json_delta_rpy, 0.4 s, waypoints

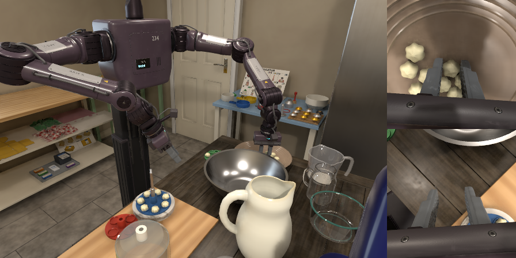R 438 -122 155, 27 46 -85, 87 -50 1, 35. L 557 293 24, 0 0 -100, -76 -64 0, 23. Base. Camera 1023 -602 618, -65 63 -43, 70 72 0

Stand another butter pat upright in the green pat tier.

{"left": {"position": {"x": -0.4, "y": -0.1, "z": 5.5}, "grip": 0.18}, "base": {"forward": 0.1, "left": 0.0, "turn_left": 0.0}}
